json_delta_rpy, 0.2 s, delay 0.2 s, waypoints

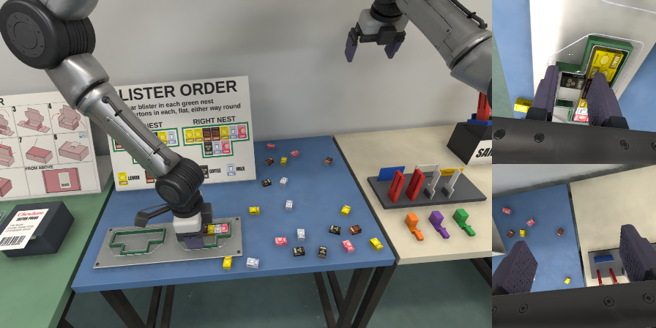R 269 -135 324, 37 0 -93, 0 -100 0, 94. L -37 335 33, 0 -1 -100, 100 0 0, 35. Base. Camera -456 207 576, 78 0 -63, -6 -100 -6

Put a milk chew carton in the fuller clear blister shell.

{"left": {"position": {"x": -0.6, "y": -9.3, "z": 9.1}}, "base": {"forward": -0.7, "left": -0.4, "turn_left": 0.0}}
